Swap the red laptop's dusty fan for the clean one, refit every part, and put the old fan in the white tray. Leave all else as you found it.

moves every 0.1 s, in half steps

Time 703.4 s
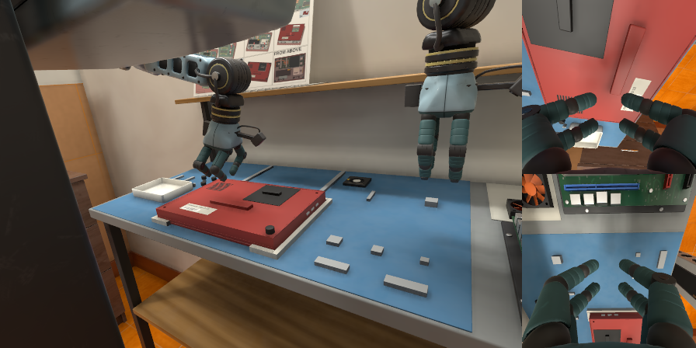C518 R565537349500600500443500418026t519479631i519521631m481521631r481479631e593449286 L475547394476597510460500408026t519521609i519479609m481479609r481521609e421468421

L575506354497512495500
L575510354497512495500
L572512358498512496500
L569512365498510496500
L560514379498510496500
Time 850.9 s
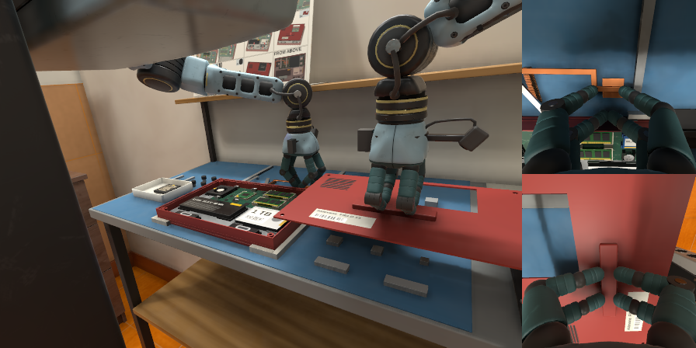C518 R544549339499600500443500418009t519487608i519513609m481513609r481487609e593459292 L521561414500600501582501442027t518520630i519477631m481493627r481505626e448484412

L497502497504500495500
hold
hold
L500500500
L502500501
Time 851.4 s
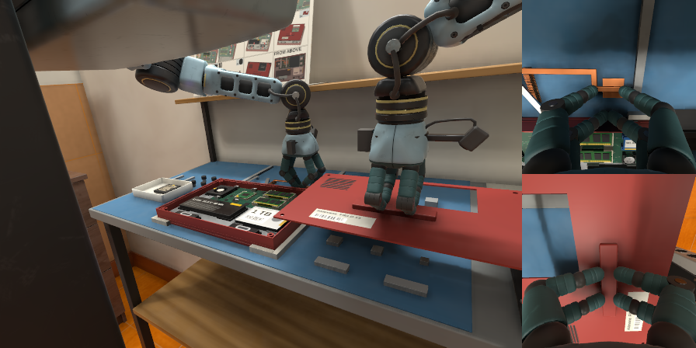C518 R544549339499600500443500418009t519487608i519513609m481513609r481487609e593459292 L521562414501600503582501442027t518520631i519478631m481493627r481505626e447484413

L507500504
L511500506
L512500507
L512500507
L511498506
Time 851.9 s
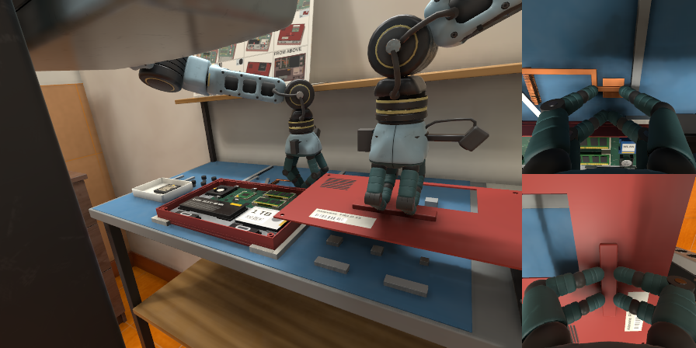C518 R544549339499600500443500418009t519487608i519513609m481513609r481487609e593459292 L523562415501600502582501442027t519520631i519478631m481493627r481505626e449484412

L508498506
hold
hold
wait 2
L498498499
L498496499
